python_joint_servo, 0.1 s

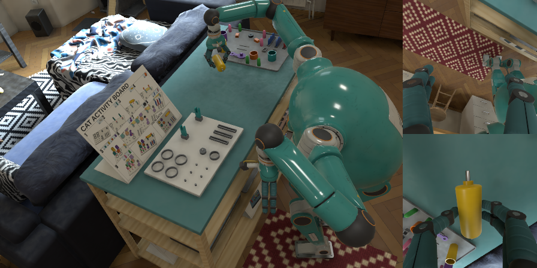R joints 122 97 -75 101 107 -99 10, 488 -381 936, -2 -1 -100, 92 40 -2, 36, tips 0 -27 145, 12 26 147, -12 27 146. L joints 137 132 -62 136 -48 115 -46, 241 378 1007, 0 0 -100, 0 -100 0, 126, tips 0 75 145, 12 -74 147, -12 -74 147. Torso joints 330. Base. Camera 230 996 1923, 20 -66 -72, -98 -14 -14
right.servo_j([2.126, 1.689, -1.312, 1.760, 1.862, -1.736, 0.173])
right.gripper.move(0.036)
right.move_thumb(0.000, -0.027, 0.145)
right.move_index(0.012, 0.026, 0.147)
right.move_middle(-0.012, 0.027, 0.146)
left.servo_j([2.392, 2.295, -1.088, 2.369, -0.835, 1.999, -0.804])
left.gripper.move(0.126)
left.move_thumb(0.000, 0.075, 0.145)
left.move_index(0.012, -0.074, 0.147)
left.move_middle(-0.012, -0.074, 0.147)
torso.move(0.330)
base.move(0.000, 0.000, 0.000)

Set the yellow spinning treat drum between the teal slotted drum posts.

right.servo_j([2.164, 1.553, -1.319, 1.762, 1.872, -1.721, 0.464])
right.gripper.move(0.022)
right.move_thumb(0.000, -0.011, 0.140)
right.move_index(0.012, 0.014, 0.144)
right.move_middle(-0.012, 0.015, 0.144)
left.servo_j([2.392, 2.297, -1.090, 2.370, -0.837, 1.997, -0.806])
